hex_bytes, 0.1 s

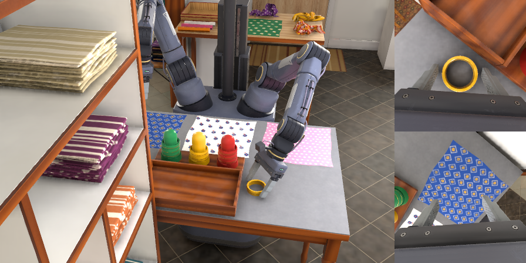R -237 758 1448, -13 99 -7, -47 0 88, 84. L 184 922 1067, -46 87 -20, -39 0 92, 84. Base. Camera 940, -1 55 84, 100 2 0

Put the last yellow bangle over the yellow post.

8008008008008008003D27FE7F87FD7FB7F67FC9A5800800800
